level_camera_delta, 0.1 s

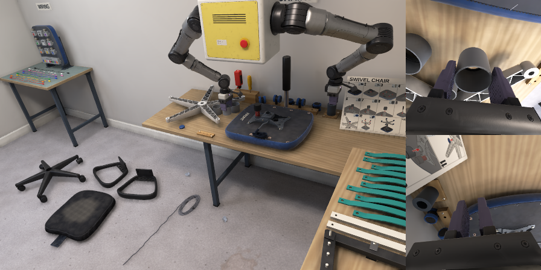R 614 822 1540, 0 100 -1, -54 -1 -84, 18. L 31 899 1788, -2 100 -3, -58 -3 -82, 55. Base. Camera 1640, -7 52 85, 99 14 0

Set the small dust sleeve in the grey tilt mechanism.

R500500500 L520468458494509502495 B500500500
